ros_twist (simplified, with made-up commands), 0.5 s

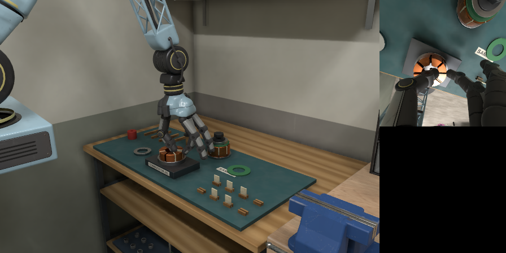R 578 -9 86, 3 -6 -100, 44 -90 7, 15, tips 0 -20 176, 30 95 176, 0 18 178, -30 95 176. Camera -25 -826 497, 59 74 -32, 78 -63 -3

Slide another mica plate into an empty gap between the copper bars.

twist: {linear: {x: 0.000, y: 0.000, z: 0.000}, angular: {x: 0.00, y: 0.00, z: 0.00}}
gripper: {position: 0.021}
thumb: {thumb_x: 0.000, thumb_y: -0.011, thumb_z: 0.001}
index: {index_x: 0.000, index_y: 0.000, index_z: 0.000}
middle: {middle_x: 0.000, middle_y: 0.013, middle_z: 0.002}
ring: {ring_x: 0.000, ring_y: 0.000, ring_z: 0.000}
